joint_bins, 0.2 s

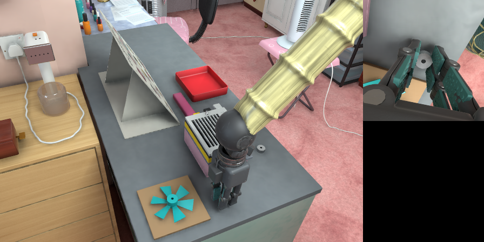R joints 141 13 34 122 -49 -41 -9, 585 -37 33, -1 0 -100, -95 31 1, 21. Torso joints 505. Base. Camera 331 394 705, 52 -55 -65, -71 -70 2

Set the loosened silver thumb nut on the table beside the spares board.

126 124 125 129 125 135 131 77 128 128 128 128
